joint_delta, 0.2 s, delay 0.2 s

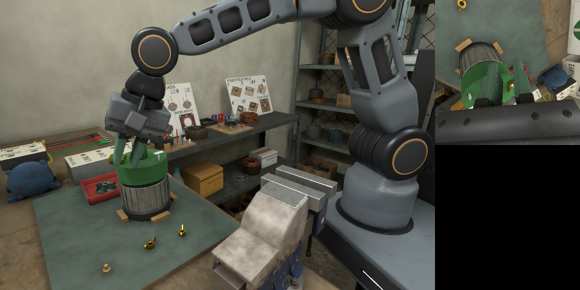R joints 7 19 91 0 47 76, 589 -71 1092, 38 -5 -92, 92 12 37, 18. Torso joints 499. Base. Camera 546 368 1259, -26 -90 -34, -96 29 -2

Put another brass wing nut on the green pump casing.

R466469593485390057500 B500500500
